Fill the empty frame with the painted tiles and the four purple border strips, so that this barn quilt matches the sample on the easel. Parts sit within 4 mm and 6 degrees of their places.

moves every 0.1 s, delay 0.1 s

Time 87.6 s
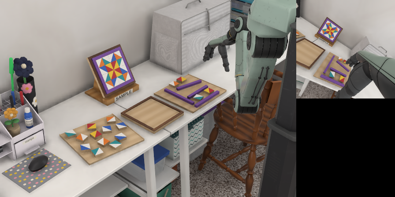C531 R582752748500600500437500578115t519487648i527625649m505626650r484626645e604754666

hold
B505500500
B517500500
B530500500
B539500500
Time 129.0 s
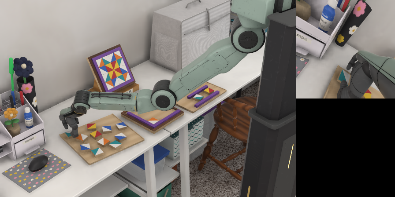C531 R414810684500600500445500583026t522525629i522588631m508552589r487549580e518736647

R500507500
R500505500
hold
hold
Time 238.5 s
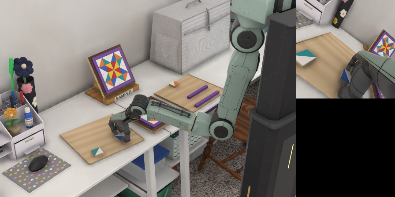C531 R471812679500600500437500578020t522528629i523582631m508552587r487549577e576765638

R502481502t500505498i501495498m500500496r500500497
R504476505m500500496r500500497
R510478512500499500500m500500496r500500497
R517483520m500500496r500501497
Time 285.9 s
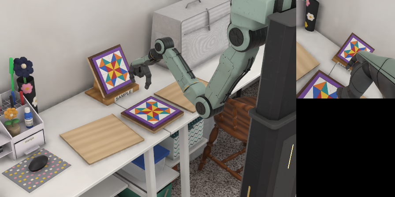C531 R492777742497600497427500568046t520511647i520600648m508553589r487549580e566758665

done
